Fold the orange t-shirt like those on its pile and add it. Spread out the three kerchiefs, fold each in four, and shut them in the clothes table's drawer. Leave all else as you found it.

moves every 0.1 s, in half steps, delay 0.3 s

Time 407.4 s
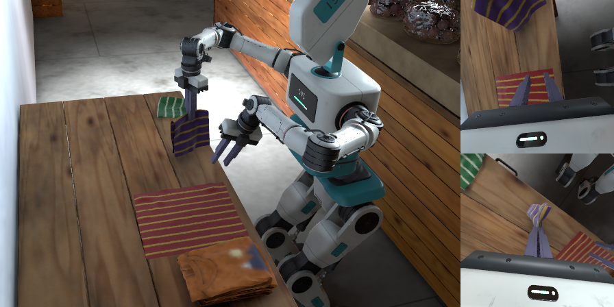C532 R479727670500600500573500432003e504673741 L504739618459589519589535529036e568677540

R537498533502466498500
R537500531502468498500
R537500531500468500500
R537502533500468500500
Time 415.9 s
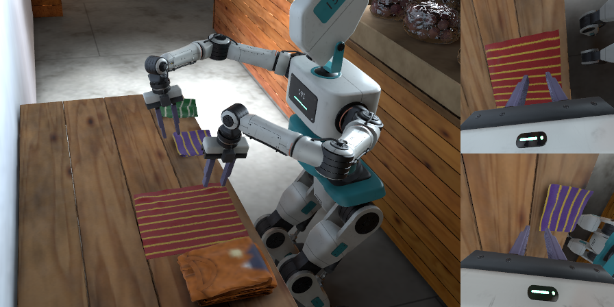C532 R461742664515599492594488531040e499679727 L499737580484598515594511531046e576679534

hold
hold
hold
hold
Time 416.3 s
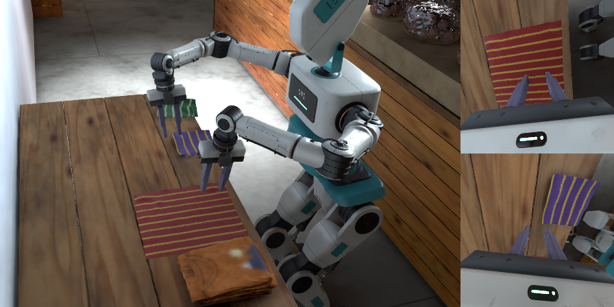C532 R461741662514598490594490531040e499679728 L499737577485598514594510531046e576679535

L498500502
hold
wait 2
R509502457496500502500e499496482 L498502472500500498500
R519502416490500503503e495496462 L495504442502500494500
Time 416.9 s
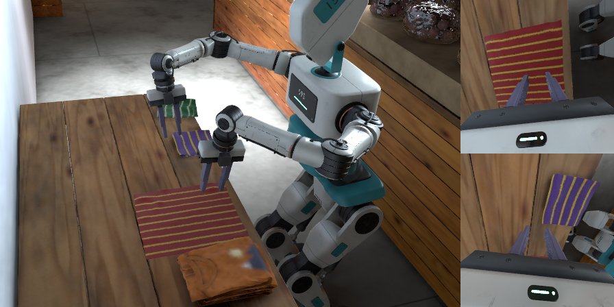C532 R461741662514598490594490531040e499679728 L499737577485598514594510531046e576679535

R522502404488500503500e495500458 L495508432504500494500
R521502410486502503504 L493510438504500496500
R519502416486502501500 L492512444502500494500
R518504418486500501505 L492516448502500494500
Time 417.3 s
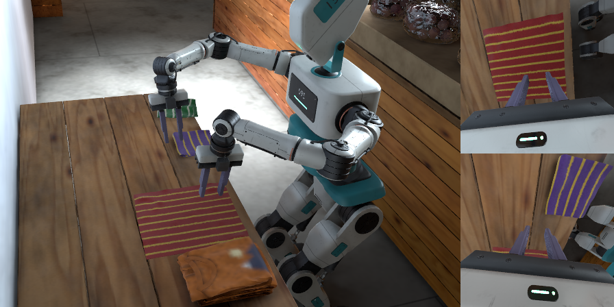C532 R465742648513598484595493532040e498679721 L498738567488598515595507531046e577680534

R516504423486500503500 L490518455502500496500
R514504429486500503500 L493518458502500496500
R513508435488500501500 L491522465500498496500
R511516439490500501500 L488526469500498498500
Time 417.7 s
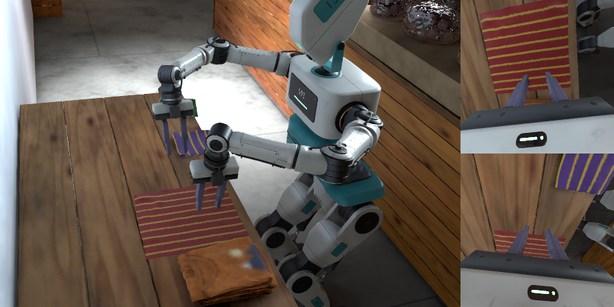C532 R469743630511596475595498532045e497681713 L496741556492598518595502531046e576682534

R510526445492498501500 L486532473502498500500
R510536449494498498500 L488538475
R508544453496498498500 L488544479500498502500
R509546459496498498500 L489544485500496502500
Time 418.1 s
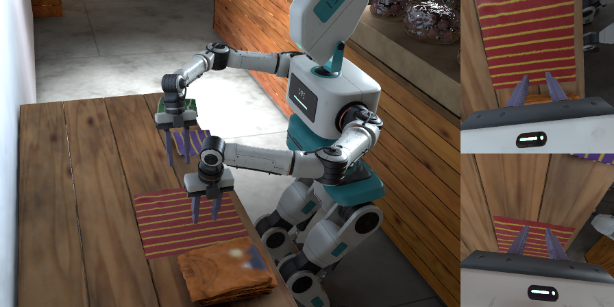C532 R472746617511594468595500532045e498684706 L494746549494598519595499532046e573685535

R504530476 L493528492
R501510492
hold
hold
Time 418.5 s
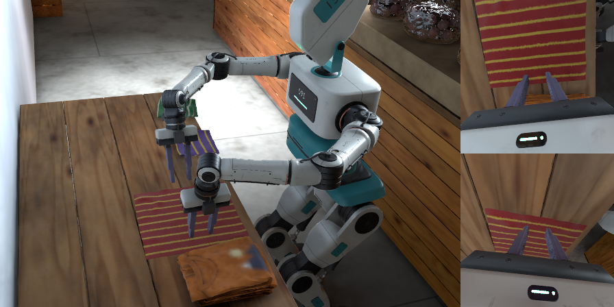C532 R474755608513593466594499534045e498689699 L492755546493598519594500534046e572688536

R500510500 L498510498
R500520498498498500500 L498520498
R500524498 L498524500
R500522498 L498524500
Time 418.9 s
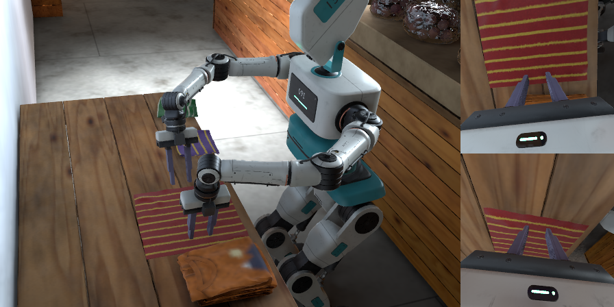C532 R473755608512593465594500534045e498689699 L492755546493598519594500534046e572688536

R502522498 L498524500
R502522498 L498522498
R502514498 L498514498
L498504500500498500500e498494502
